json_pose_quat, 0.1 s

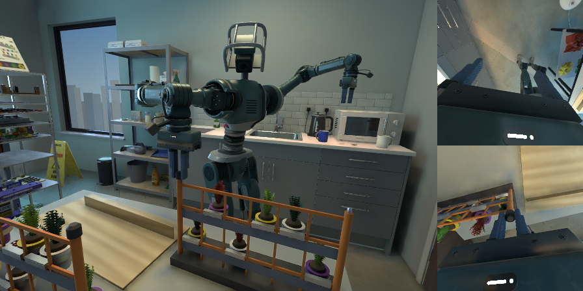R 296 -604 277, 1 0 -100, -93 -36 -1, 20. L 419 406 485, 0 0 -100, 0 -100 0, 110. Base. Camera 759 -928 482, -68 70 -22, 71 70 3
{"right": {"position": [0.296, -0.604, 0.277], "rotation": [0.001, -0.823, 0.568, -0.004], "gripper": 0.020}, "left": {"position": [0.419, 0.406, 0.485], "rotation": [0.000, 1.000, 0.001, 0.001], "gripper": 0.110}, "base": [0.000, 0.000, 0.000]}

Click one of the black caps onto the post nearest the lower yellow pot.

{"right": {"position": [0.295, -0.603, 0.271], "rotation": [0.001, -0.824, 0.567, 0.000], "gripper": 0.000}, "left": {"position": [0.419, 0.405, 0.485], "rotation": [0.000, 1.000, 0.001, 0.000]}}
